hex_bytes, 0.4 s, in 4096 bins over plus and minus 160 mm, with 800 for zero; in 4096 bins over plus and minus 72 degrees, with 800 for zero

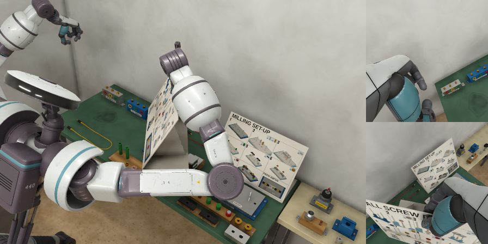R 17 826 1204, -43 75 51, 87 50 0, 0, tips 21 50 152, 29 66 153, 6 68 154. L -534 875 1689, 0 100 0, -56 0 -83, 13, tips 24 -35 133, 26 -81 135, 8 -54 93. Base. Camera 2150, 4 63 77, 100 -6 0

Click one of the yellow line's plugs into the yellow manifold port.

5BEB6D50A7D083284BFFF800800800800800800800800800800800800800800800E49800800800800800800800800800800800800
